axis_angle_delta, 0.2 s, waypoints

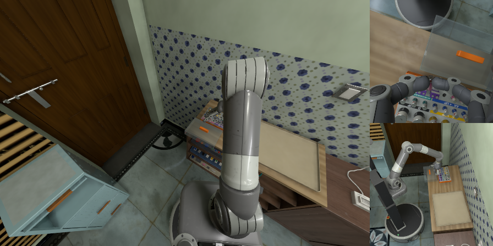R 573 -52 984, -19 6 -98, 24 97 1, 3, tips 0 -15 158, 30 113 166, 0 11 161, -30 113 166. Base. Camera 15 162 1652, 62 4 -78, 7 -100 0

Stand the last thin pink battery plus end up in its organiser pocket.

position: 0.1 0.1 0.0; rotation: 0.20 0.98 0.01 0.1; gripper: 0.0; thumb: 0.0 0.1 -0.1; index: 0.0 -0.1 0.0; middle: 0.0 -0.1 -0.1; ring: 0.0 0.0 0.0
base: 6.6 0.2 3.5
